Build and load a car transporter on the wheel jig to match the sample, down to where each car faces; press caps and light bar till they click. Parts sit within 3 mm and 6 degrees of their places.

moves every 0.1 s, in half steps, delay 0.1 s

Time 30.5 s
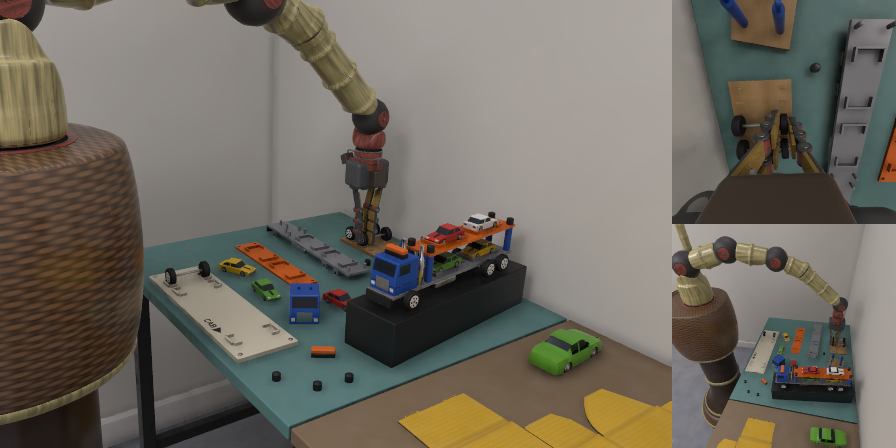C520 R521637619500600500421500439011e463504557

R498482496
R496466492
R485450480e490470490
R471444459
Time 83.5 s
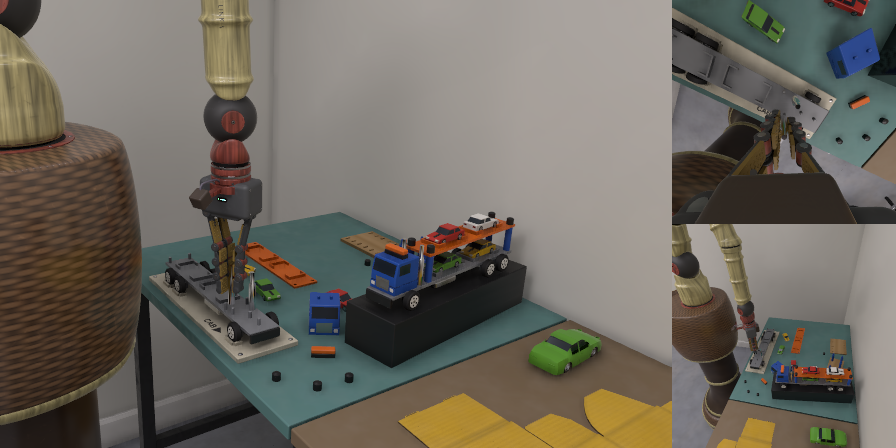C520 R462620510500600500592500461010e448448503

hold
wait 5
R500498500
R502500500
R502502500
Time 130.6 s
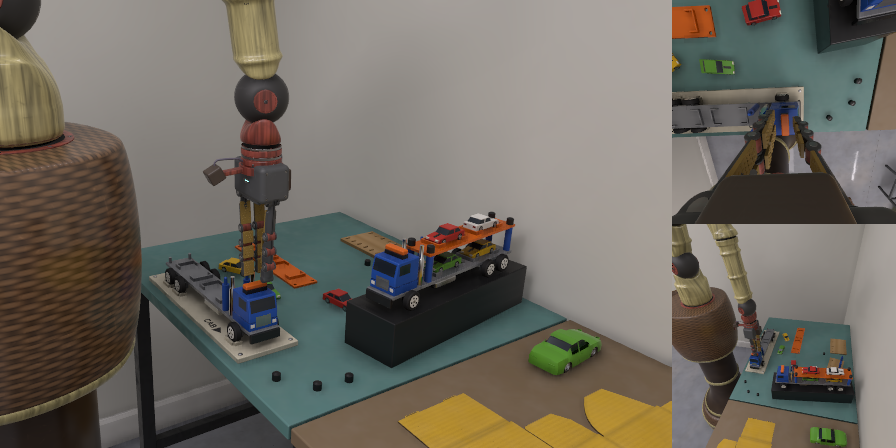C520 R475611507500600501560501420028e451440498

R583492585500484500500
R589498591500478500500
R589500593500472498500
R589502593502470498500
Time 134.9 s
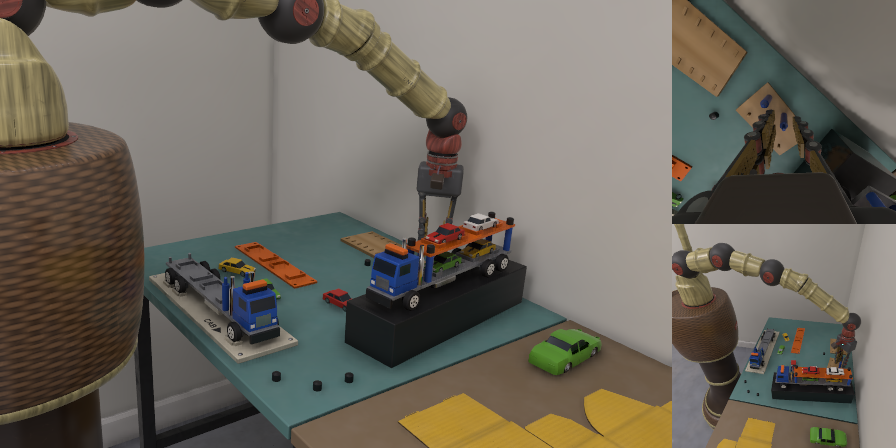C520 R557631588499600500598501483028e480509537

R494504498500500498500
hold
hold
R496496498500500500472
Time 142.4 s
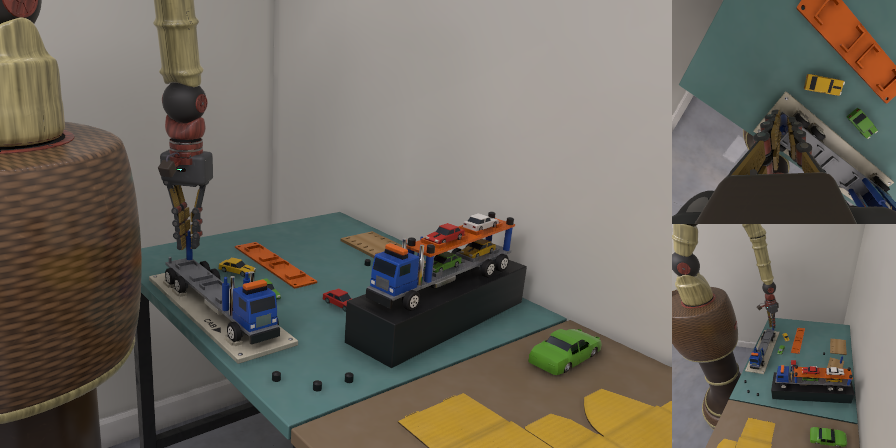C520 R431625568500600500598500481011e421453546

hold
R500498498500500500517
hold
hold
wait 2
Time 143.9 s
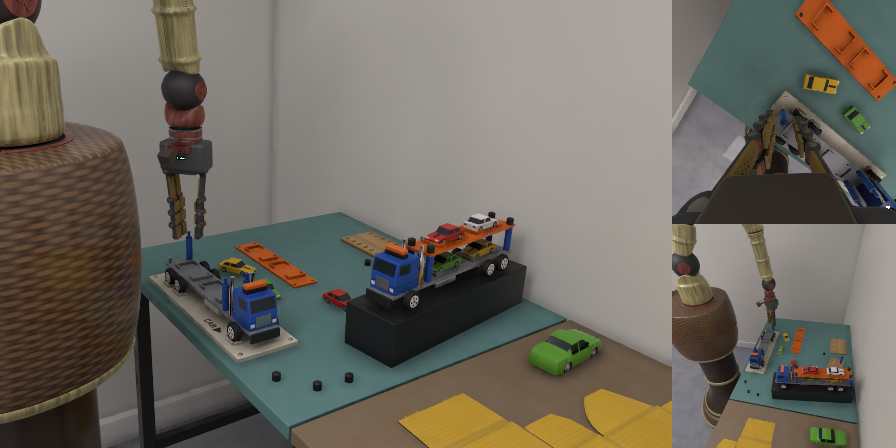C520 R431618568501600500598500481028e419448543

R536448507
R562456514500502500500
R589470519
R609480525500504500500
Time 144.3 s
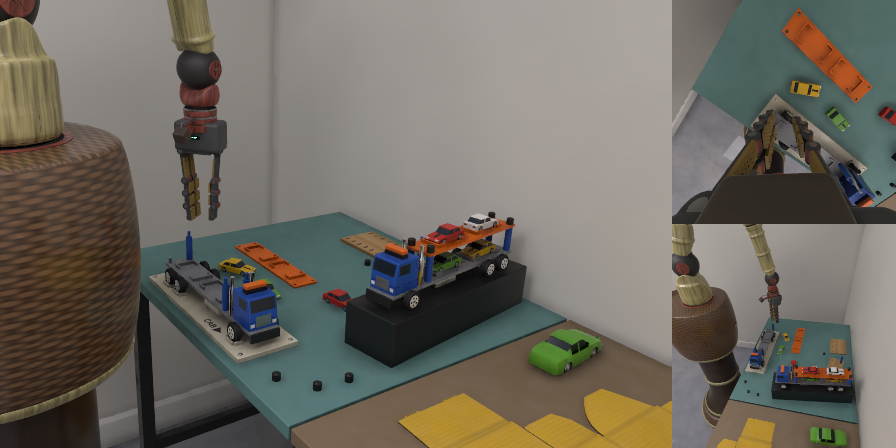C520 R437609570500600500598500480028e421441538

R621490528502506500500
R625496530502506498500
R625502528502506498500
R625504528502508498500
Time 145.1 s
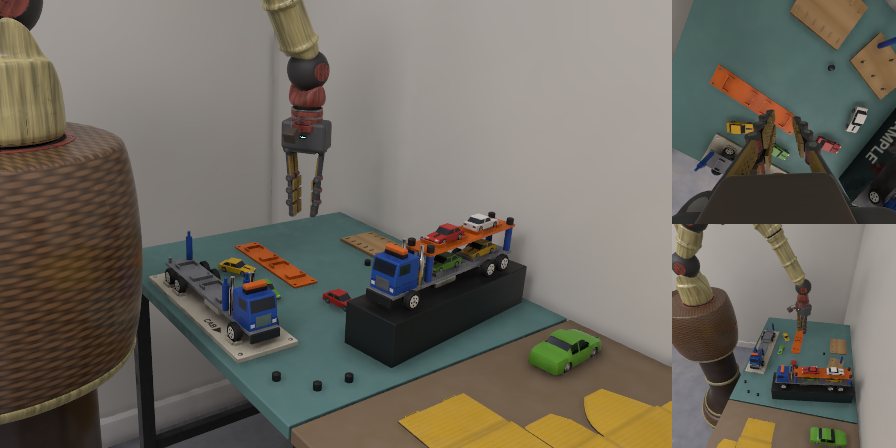C520 R488609582500600502596500472028e447453537

R623506530504506498500
R625506530502506498500
R625506530502508496500
R623508530
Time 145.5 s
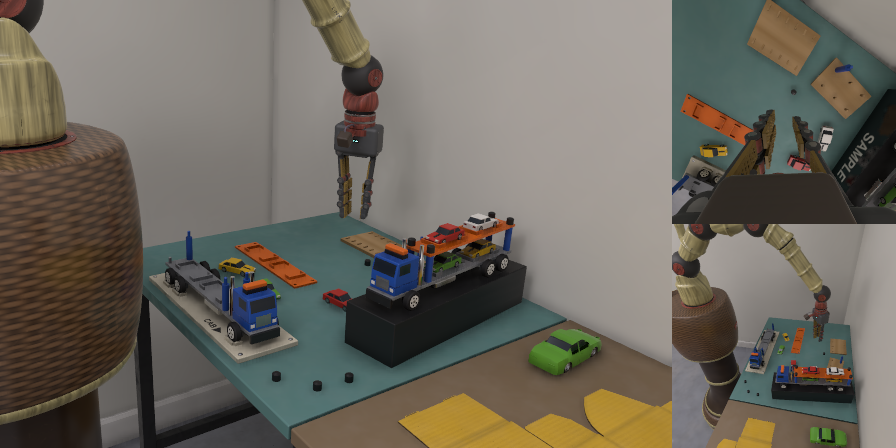C520 R514611589500600503594501467028e459464538

R617510528504506496500
R609512525
R591514523
R573514518
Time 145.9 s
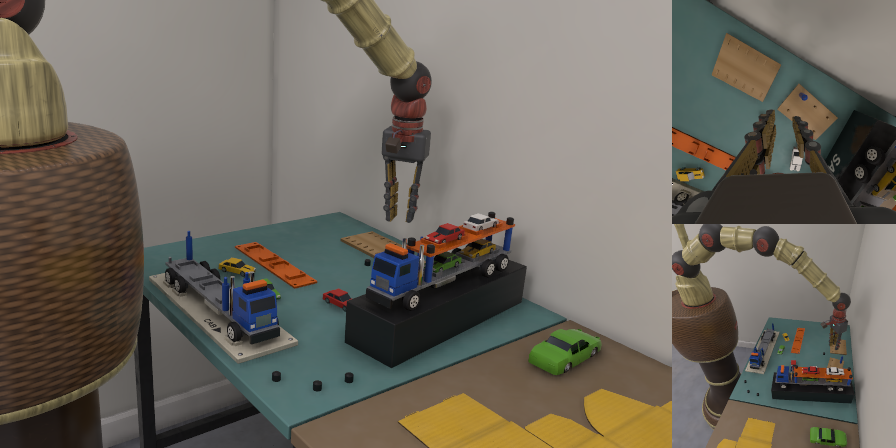C520 R542614595501600505593501463028e471481539

R552516514
R532516509
R516514505500502498500
hold
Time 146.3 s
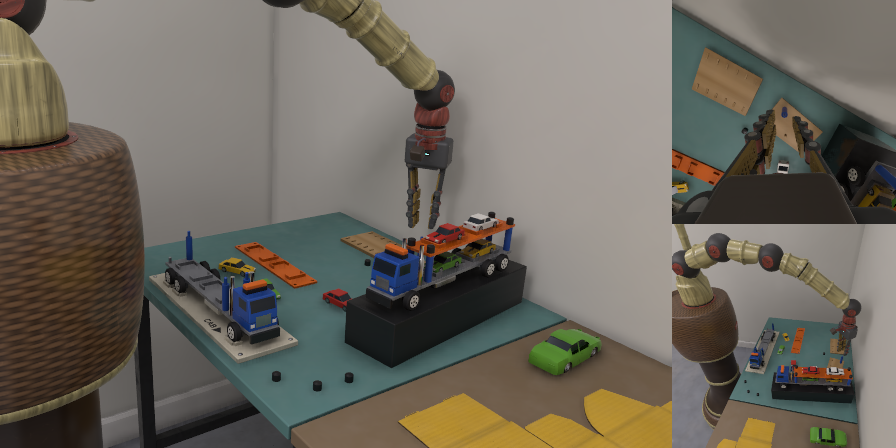C520 R552618598501600505593501463028e476495540

hold
hold
hold
hold
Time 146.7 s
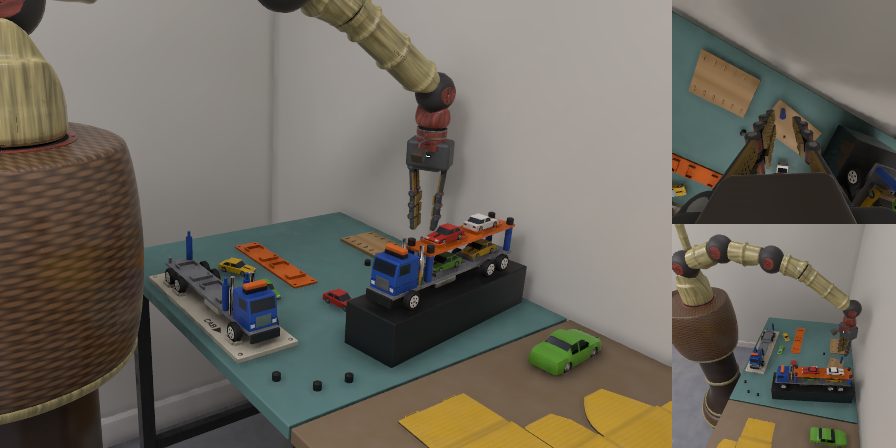C520 R553619598501600505593500462028e477497540

hold
R494496500
hold
R494494498
R496494498
hold
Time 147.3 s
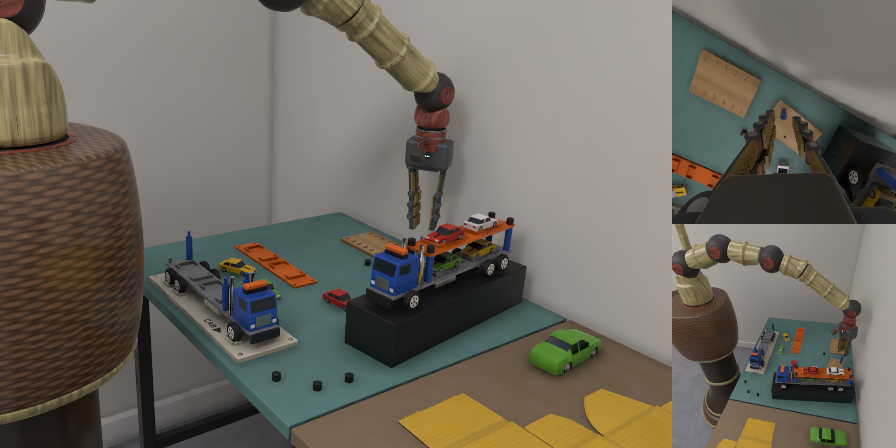C520 R552619598502600505593500462028e476497540

hold
hold
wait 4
R496510498
R496526498502500498500
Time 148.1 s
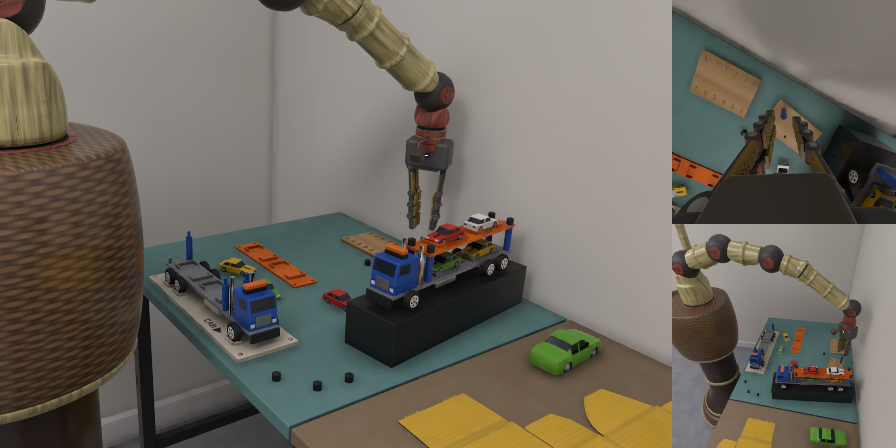C520 R552619598502600505593500462028e476497540

R496546498
R498554500
R496552498
R496536500
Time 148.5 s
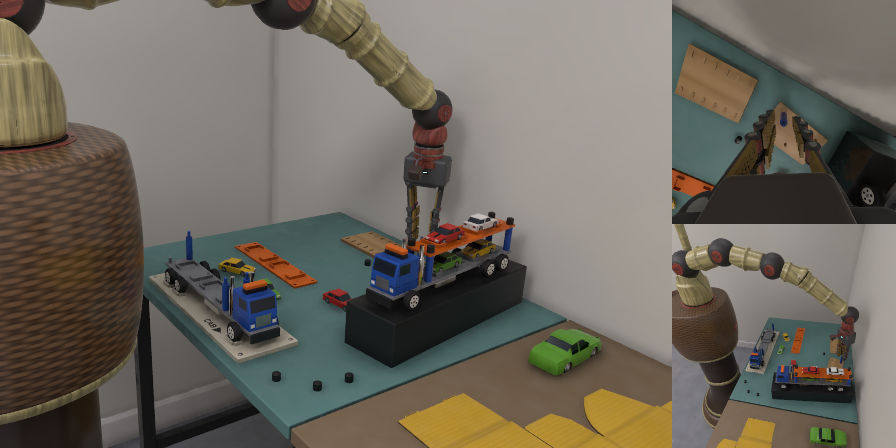C520 R552629598502600505593500462028e477504540

R496514498
hold
hold
R496496498
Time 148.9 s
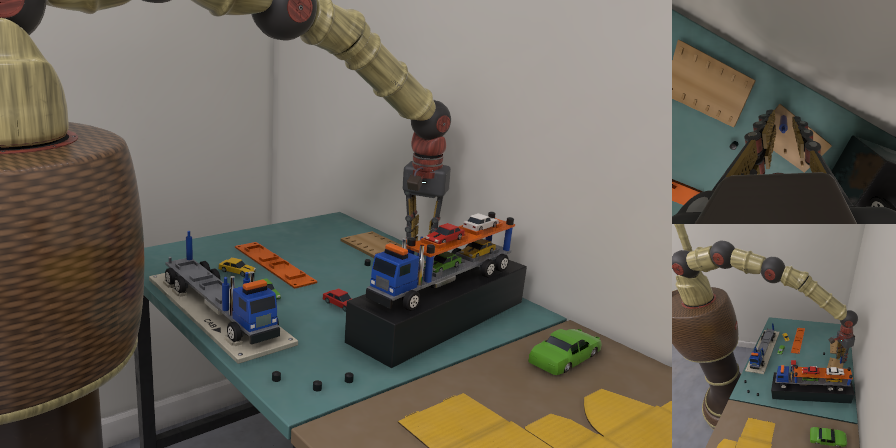C520 R552633598502600505593500462028e477508541

R498498500500500500472
hold
R496496498
hold
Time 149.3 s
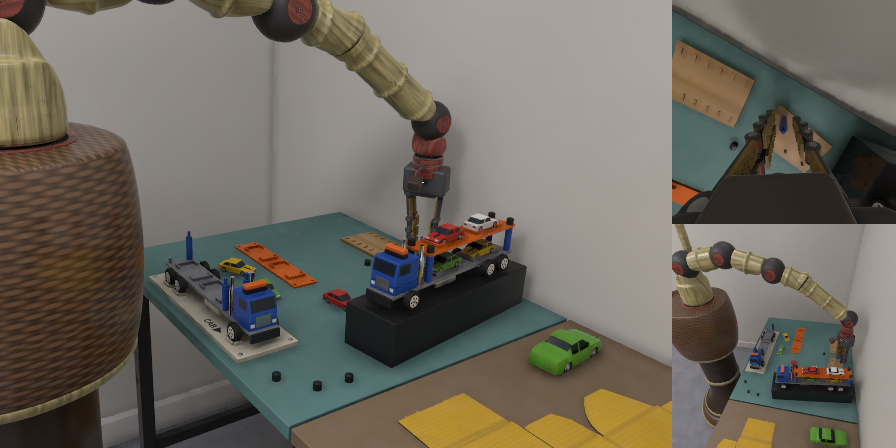C520 R552633598502600505593500462028e477509541

hold
hold
hold
hold
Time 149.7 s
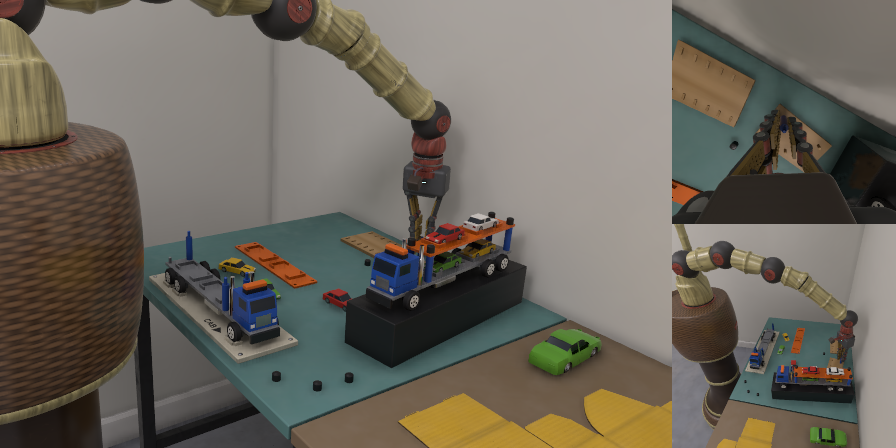C520 R552633598502600505593500462012e477509541

R496494498
R496482498
R494468498
R482452491
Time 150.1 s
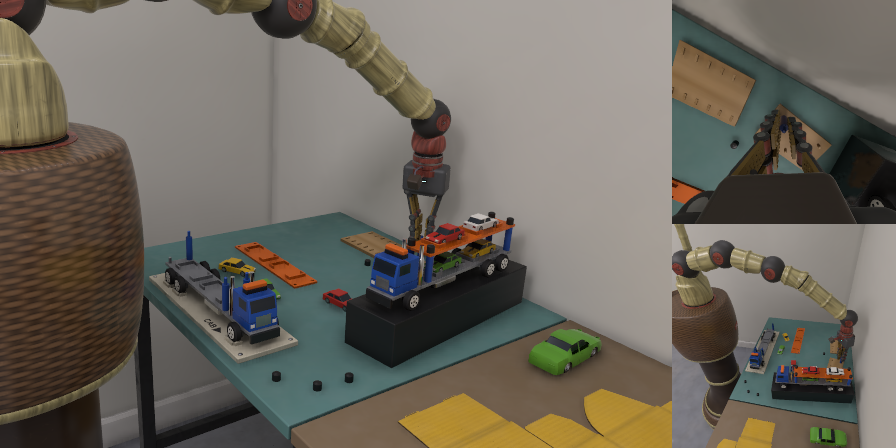C520 R552632598502600505593500462011e477508541

R463448483
R435450468
R409458455
R392464447498500502500
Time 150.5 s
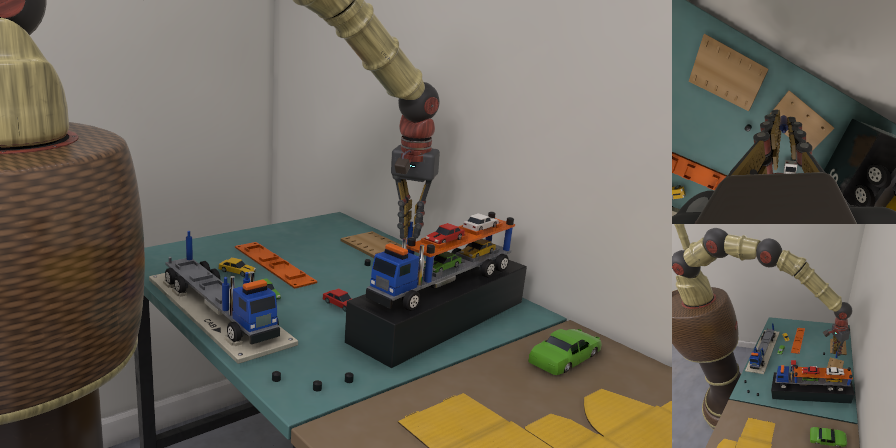C520 R545623595503600506593500462011e474491539

R384468442
R380472442496500504500
R380476442
R378478446496500504500
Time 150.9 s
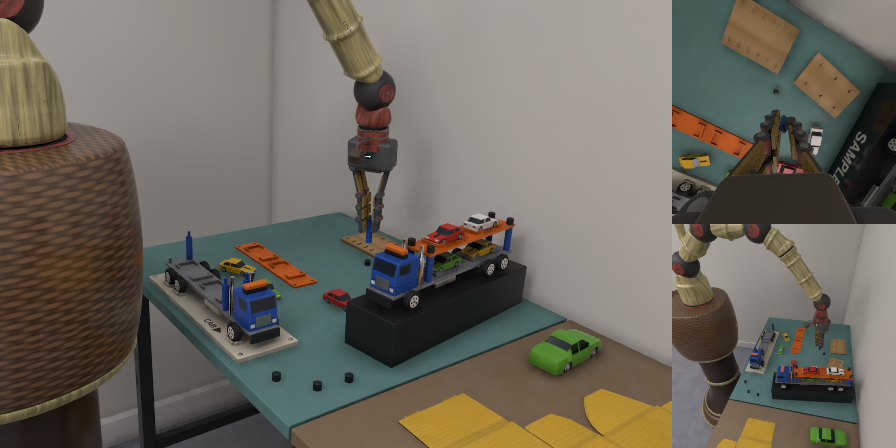C520 R519616582503600505593499462011e464469535

R376478450
R373476454
R373476458496500504500
R371476462
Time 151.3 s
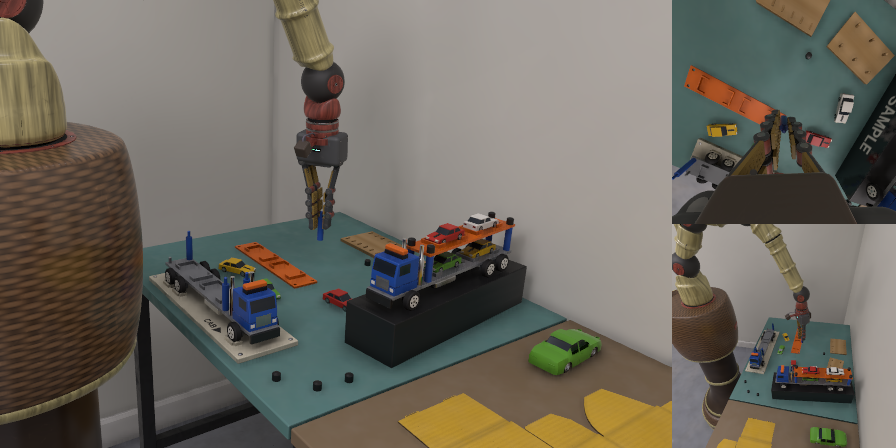C520 R497612573502600504593500462011e452455532

R371478468496502502500
R369478472
R369478478498500504500
R369478482498500504500
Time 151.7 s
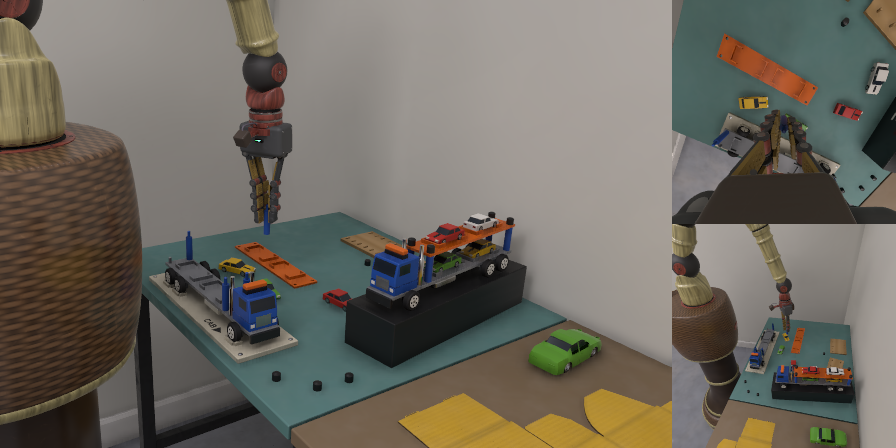C520 R467608566502600502592499461011e438444531

R368482484
R374492486498502504500
R382502486
R400518491
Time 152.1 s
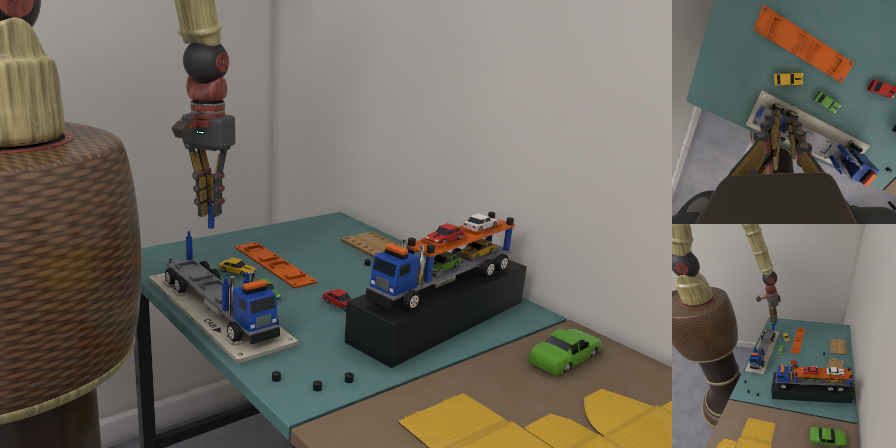C520 R443605563502600501592499461011e423437532

R414532491
R436548492
R460552497
R480546497
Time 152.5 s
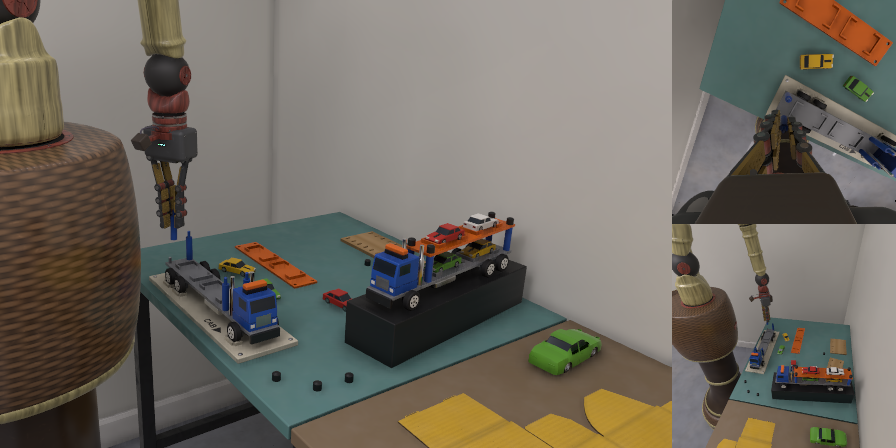C520 R424613561501600500592499461011e415441538

R492534498
R498516498
hold
hold
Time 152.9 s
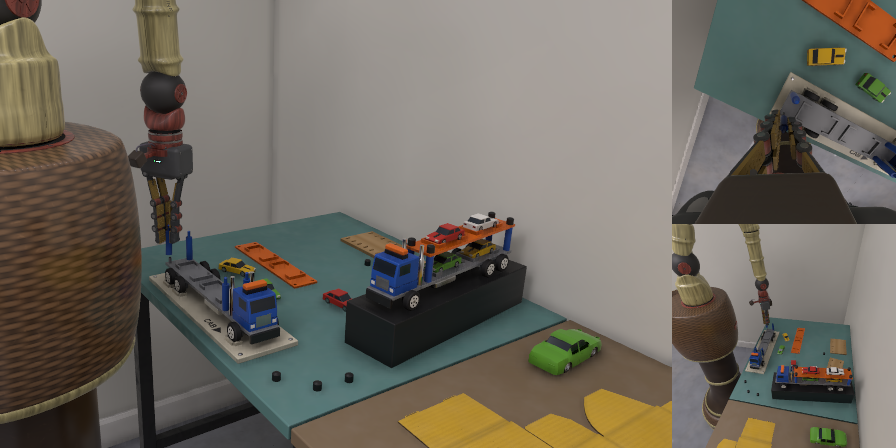C520 R422619561500600500592500461011e415447543

R500498498
hold
hold
hold
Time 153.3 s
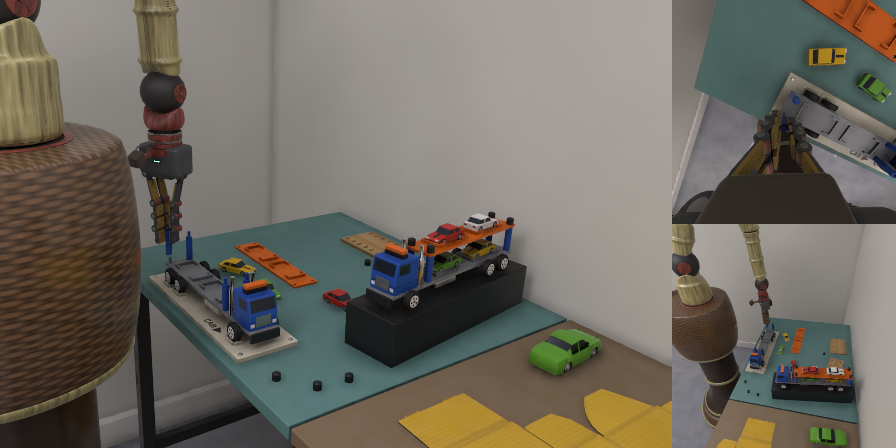C520 R422619561500600500592500461011e415447543

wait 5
R502498496
hold
R502498496
hold
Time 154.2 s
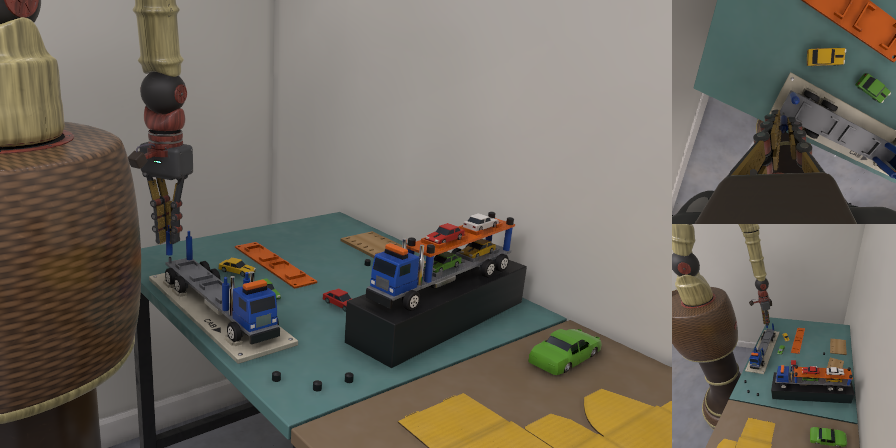C520 R422620561500600500592500461011e415448543

hold
hold
R500498498506500496500
R498498498510500494500
R498498496508500496500
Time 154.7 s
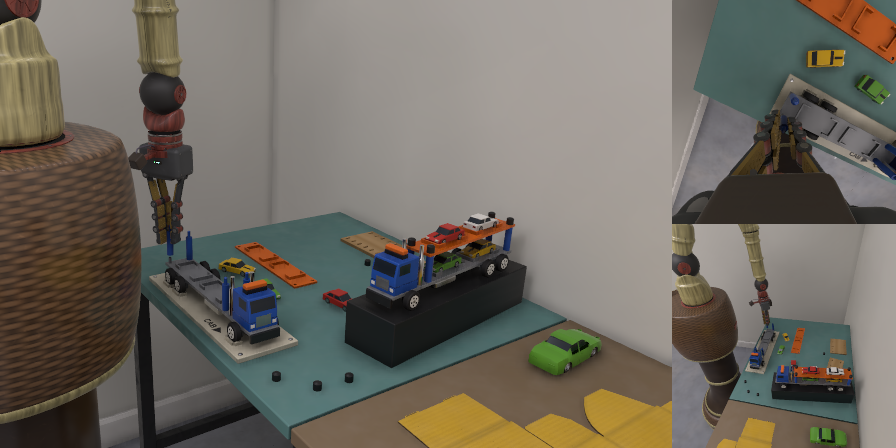C520 R423620561501600503592500461011e415448542

hold
R500500498
R500504500
hold
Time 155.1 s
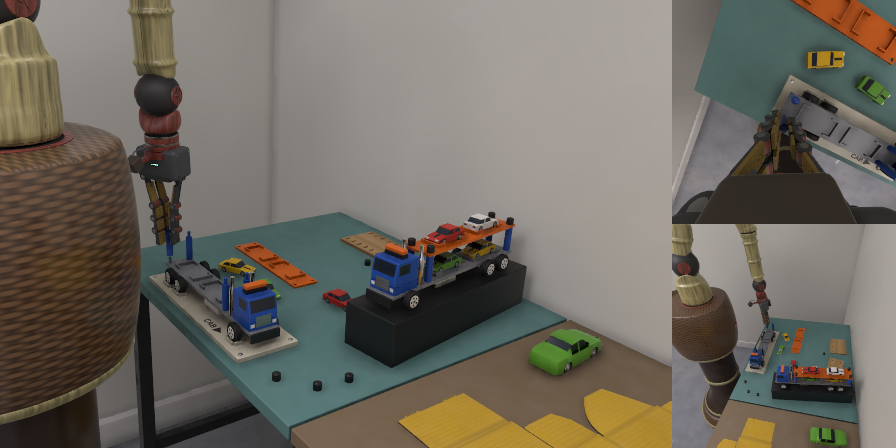C520 R422620561502600505592500461011e414448540

R500502496
hold
R500502496
hold
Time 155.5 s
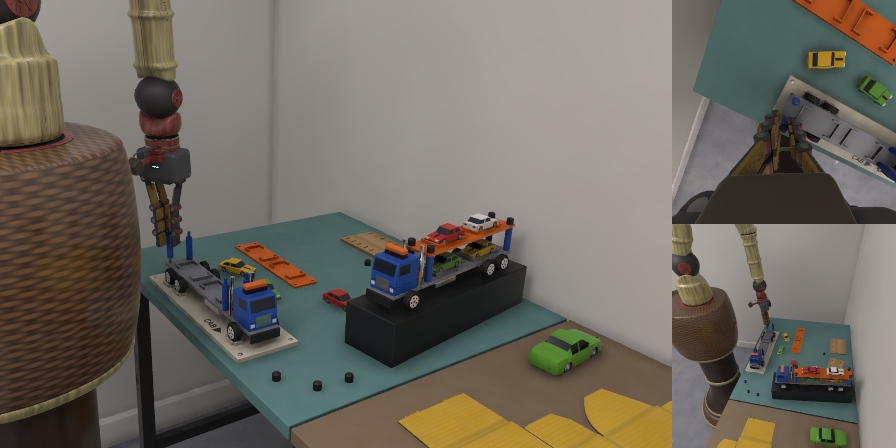C520 R422621561502600505592500461011e414449540

R500502498
R500504498
R500506498
R500506498
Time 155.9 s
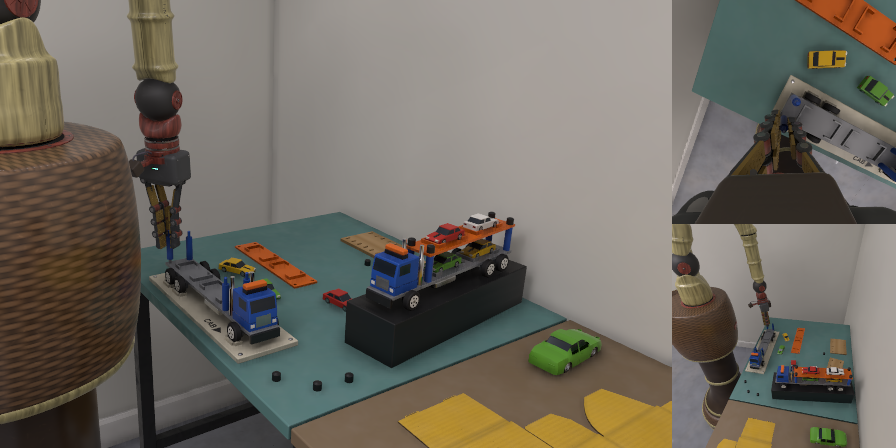C520 R422622561502600505592500461011e414450540

R500506498
R500504498
R500504498
hold
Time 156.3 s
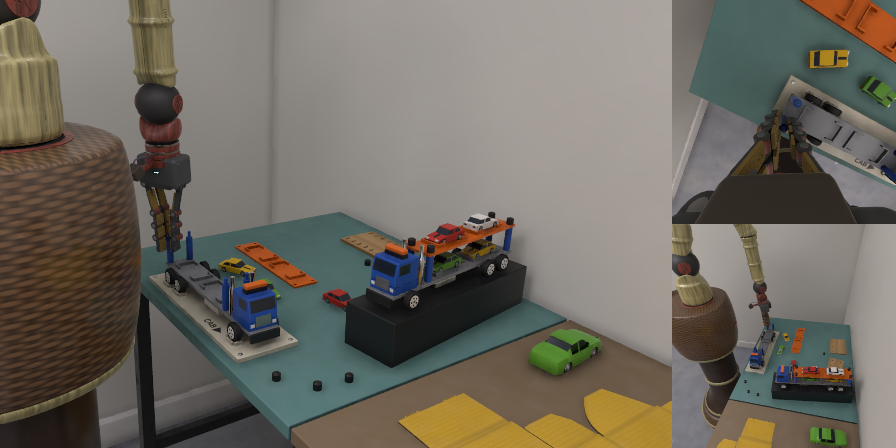C520 R422624562502600505592500461011e413452539

hold
hold
hold
R500498496500500500537
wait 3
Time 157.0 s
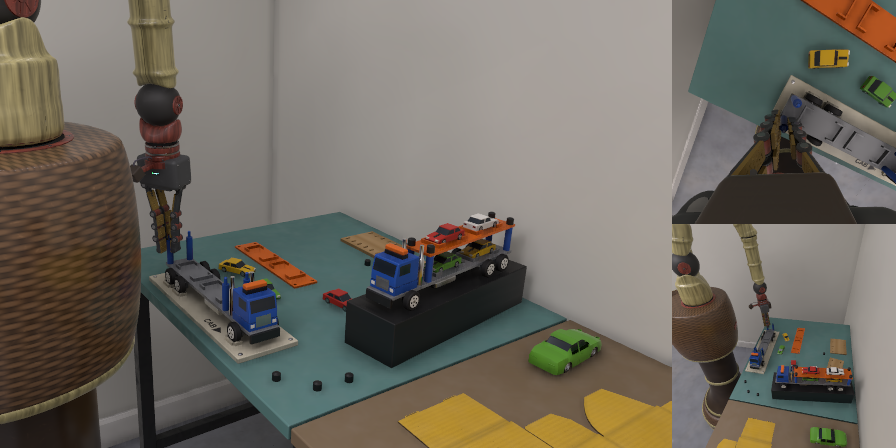C520 R422625562502600505592500461011e414453539

hold
hold
R500496498
hold
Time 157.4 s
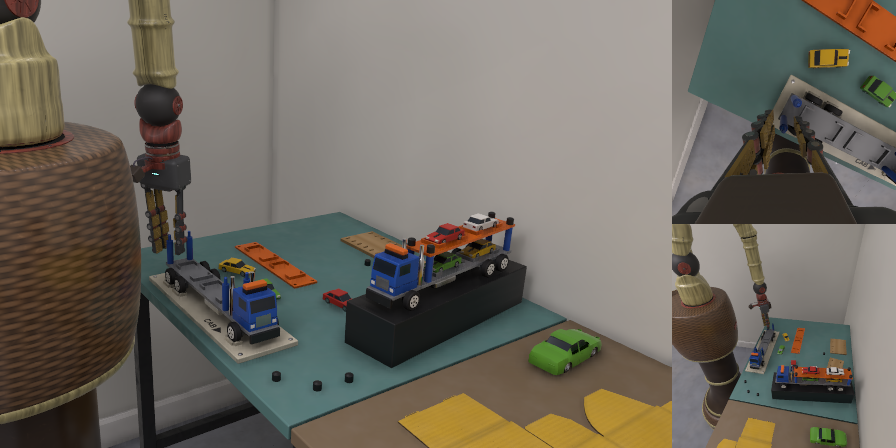C520 R422625561502600505592500461036e414453540

hold
hold
R500490498
R500478498
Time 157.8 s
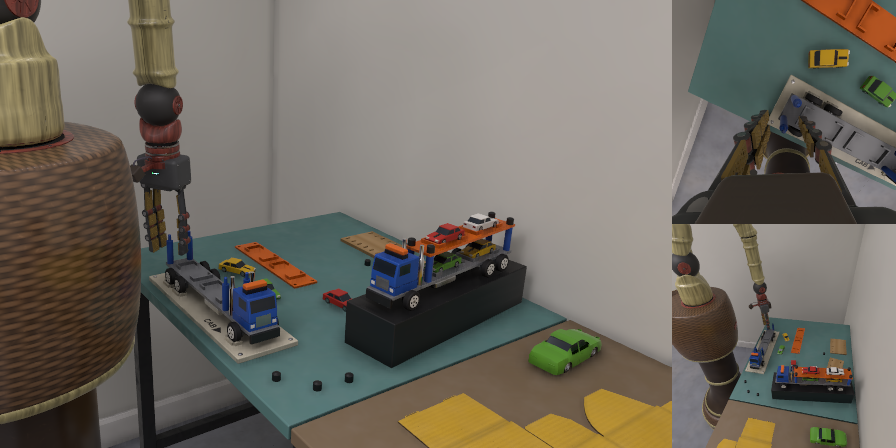C520 R422624562502600505592500461048e414453539

R500464498
R500452496
R508442496500496500500
R520438493500490498500
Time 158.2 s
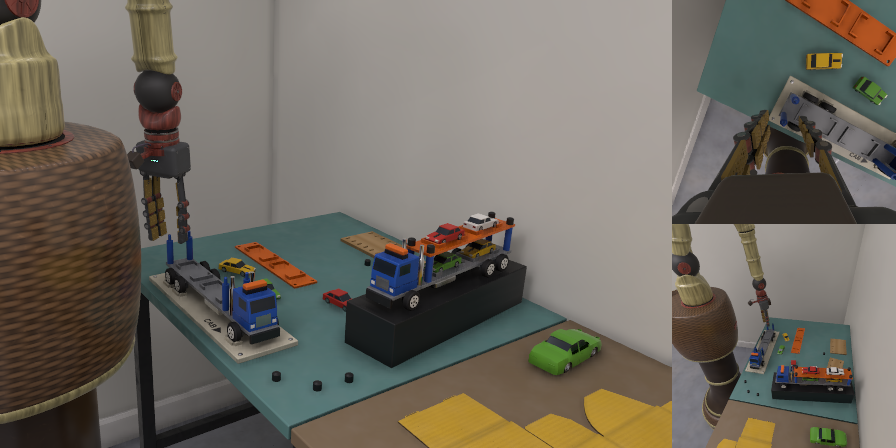C520 R422617561503600505592500461048e413447537

R538448489500480498500
R556466486498470500500
R577492482496460500500
R593512481496446500500
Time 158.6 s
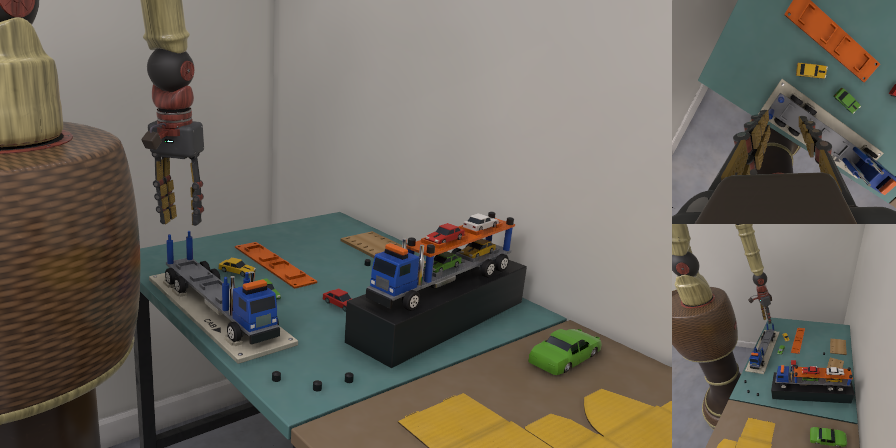C520 R431608560502600505597499477048e416438532

R603530477496436498500
R609542473496428498500
R607550471494430498500
R601550475494436498500
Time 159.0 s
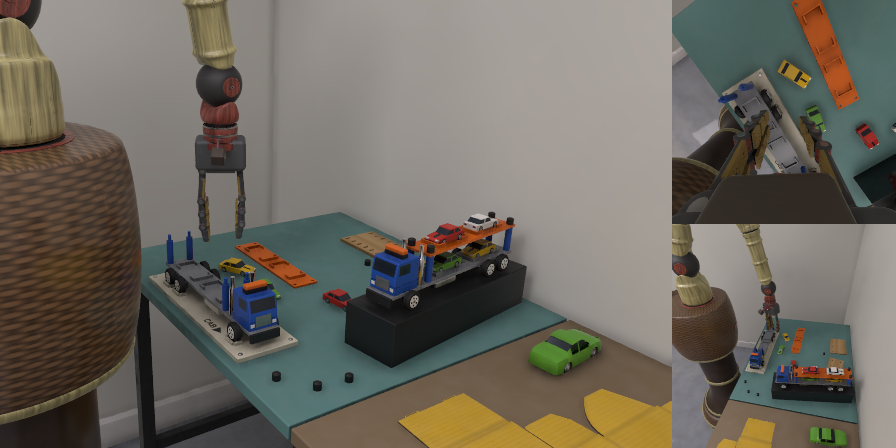C520 R452615555500600503597500523048e430445529

R585546479496450496500
R567542484498468496500
R546536487498482496500
R528530491
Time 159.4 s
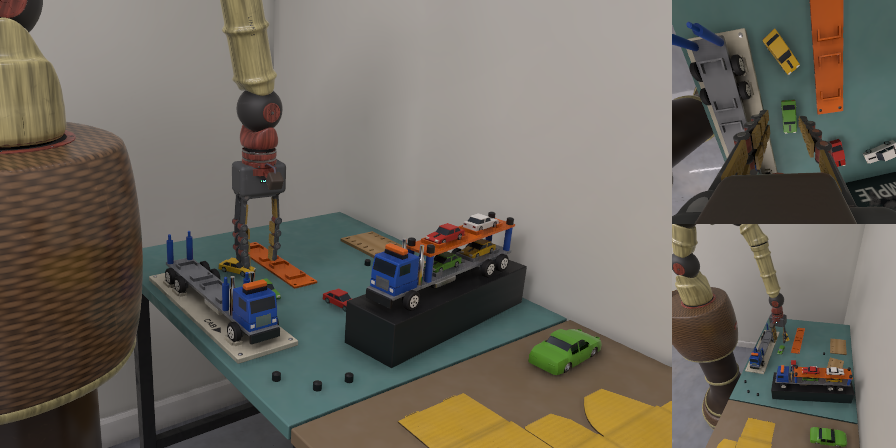C520 R469625552499600501586500552048e444455529

R512520494500498498500
R502510496
hold
hold
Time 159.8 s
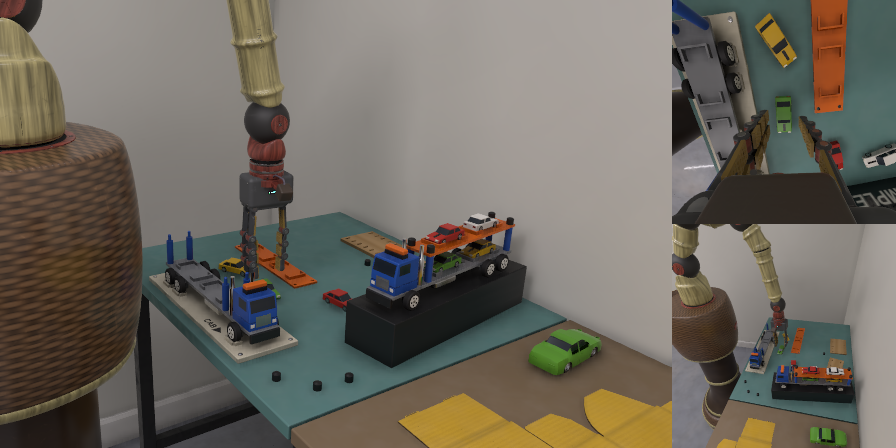C520 R471629551500600500585500553048e447460529

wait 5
R500496498
hold
hold
hold
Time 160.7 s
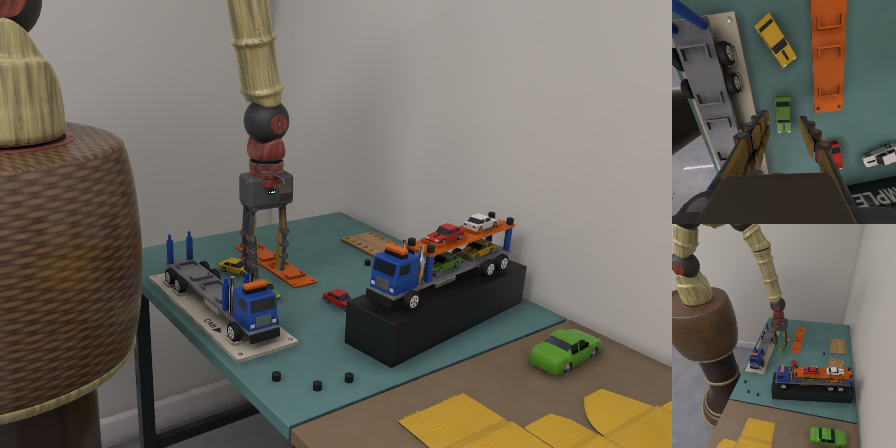C520 R471629551500600500585500553048e447460529

R500508498
R500522498
R498536498
R498544498
R498540498
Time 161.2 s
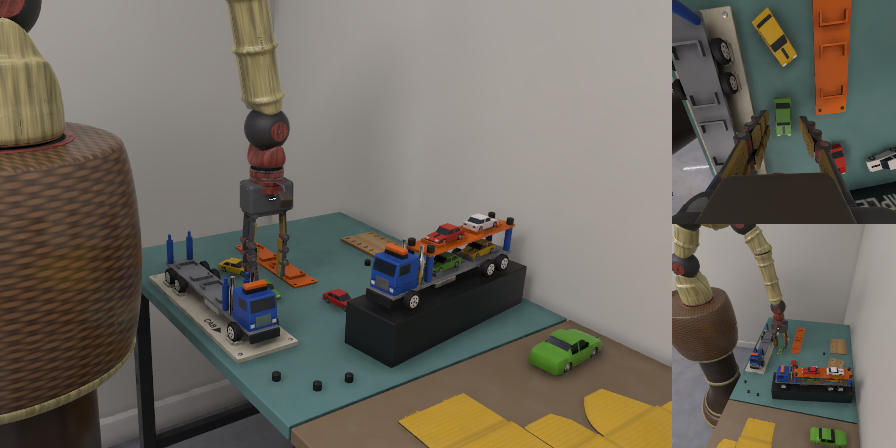C520 R471633551500600500585500553048e449464531

R498528498
R500512498502500500500
hold
hold
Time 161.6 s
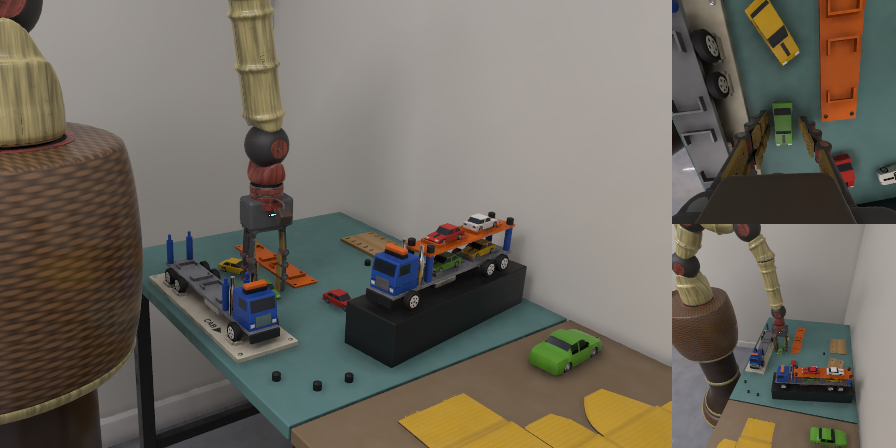C520 R471640551500600500585500553048e451470532

hold
R498498498500502500472
hold
R498496498500500500500
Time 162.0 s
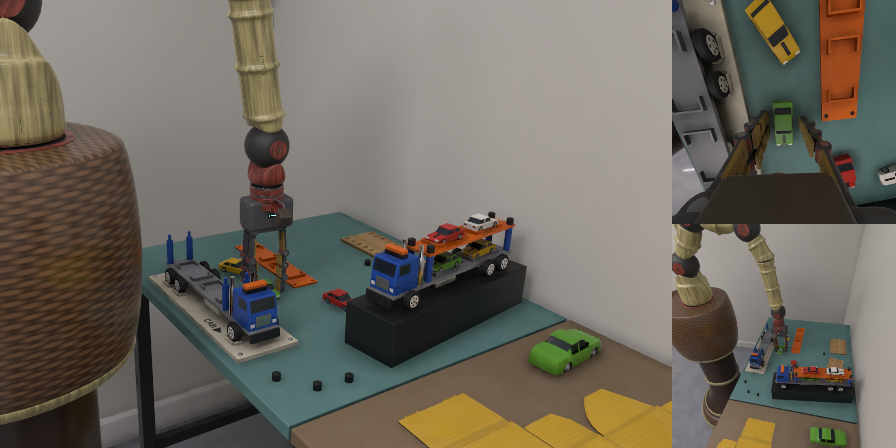C520 R471640551500600501585500553048e451470532

hold
hold
R500498498
hold
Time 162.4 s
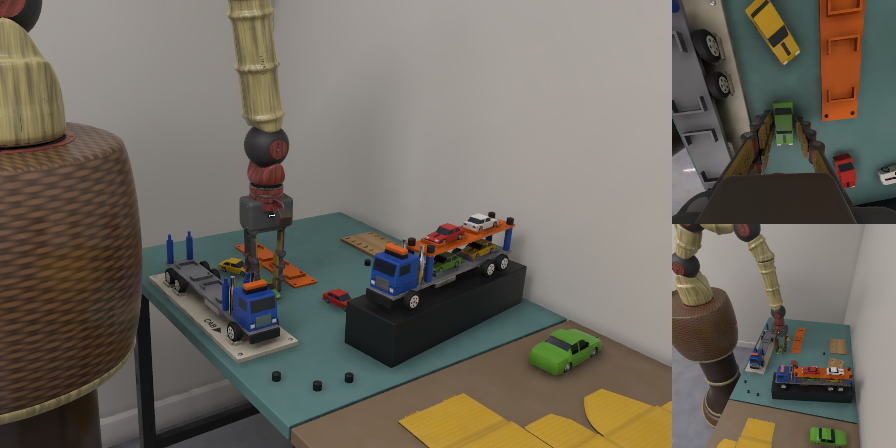C520 R471640551500600501585500553031e451470532

hold
R500496498
R500486498
R498472496
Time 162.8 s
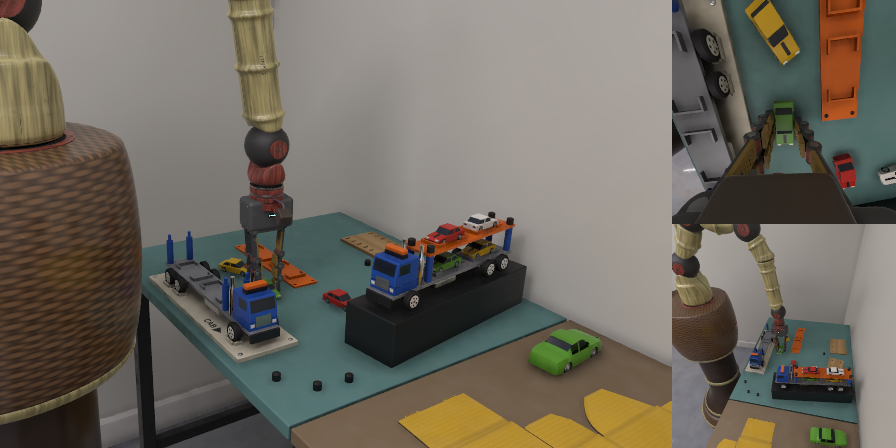C520 R471640551500600501585500553030e451470532

R492452490500498500500
R483440481
R465438463500496500500
R450446444498492502500
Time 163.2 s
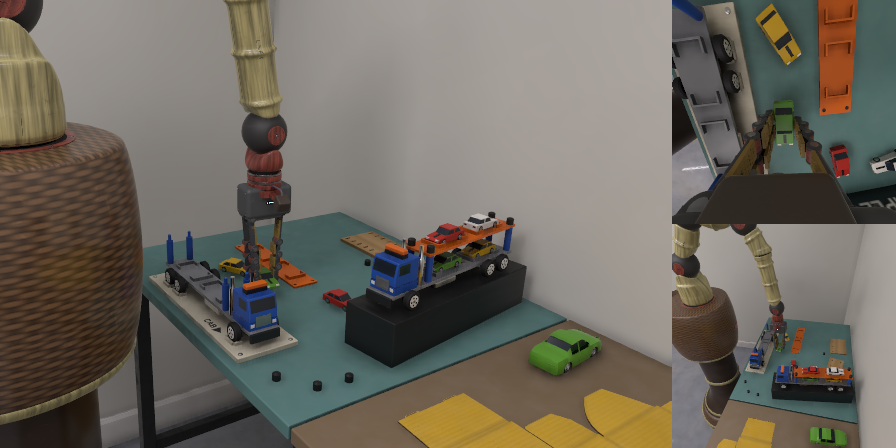C520 R470632549500600501584499554030e448462529

R442462434498492502500
R442478434500492502500
R448492440500494500500
R457502453498496500500
